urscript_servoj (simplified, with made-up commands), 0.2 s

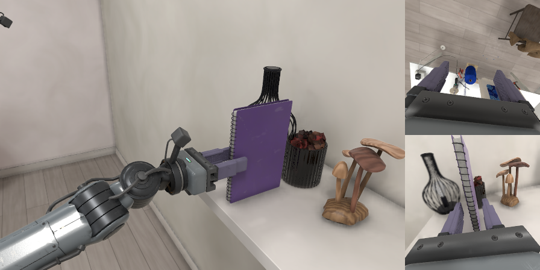R joints -29 42 41 111 -4 -19 -129, 477 -677 1247, 91 -42 0, -42 -91 0, 40. L joints 141 21 -98 122 -70 45 -2, 318 36 1345, 1 -2 -100, -32 -95 2, 94. Torso joints 556. Base. Camera -28 -944 1561, 75 52 -42, 58 -82 2
right: servoj([-0.5051, 0.7402, 0.7187, 1.9326, -0.0726, -0.3240, -2.2461])
right: rq_move(146)
left: servoj([2.4595, 0.3646, -1.7133, 2.1296, -1.2149, 0.7773, -0.0322])
left: rq_move(0)
set_torso([0.556])
set_base([0.000, 0.000, 0.0000])

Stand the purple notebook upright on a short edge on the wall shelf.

right: servoj([-0.5411, 0.7169, 0.7515, 1.9716, -0.0822, -0.3272, -2.2416])
set_base([0.000, 0.000, 0.0001])
